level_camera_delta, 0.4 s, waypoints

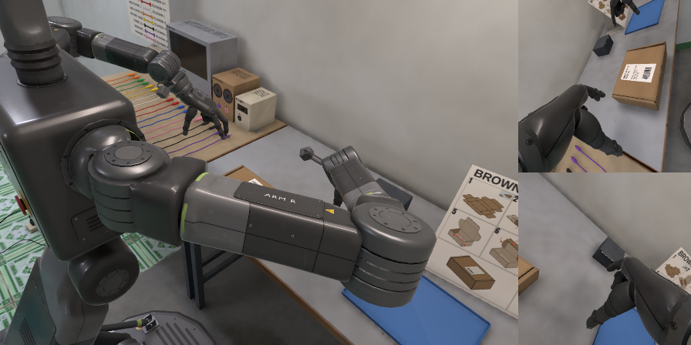R 252 604 643, 1 100 0, 67 -1 74, 72, tips 15 -12 123, 15 106 123, 6 43 74, -10 40 66, -21 39 59. L -136 562 905, 0 100 0, -100 0 4, 96, tips 15 12 123, 24 -106 124, 6 -106 125, -10 -41 66, -21 -39 60. Base. Camera 1555, 3 61 79, 100 -6 0

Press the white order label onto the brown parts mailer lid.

done
